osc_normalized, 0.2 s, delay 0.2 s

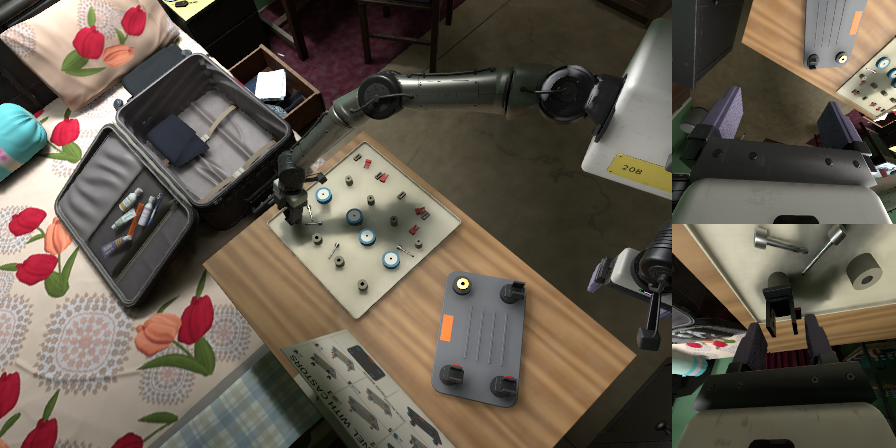R 350 -817 83, 32 -11 -94, 34 94 0, 49. L 369 -17 465, 0 0 -100, 0 -100 0, 94. Base. Camera 753 -222 1299, -31 -33 -89, -48 87 -15

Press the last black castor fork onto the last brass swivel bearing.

[0.004, 0.001, -0.012, 0.006, 0.001, 0.006, -0.03, 0.000, 0.000, 0.000, 0.000, 0.000, 0.000, -1.00, 0.000, 0.000, 0.000]
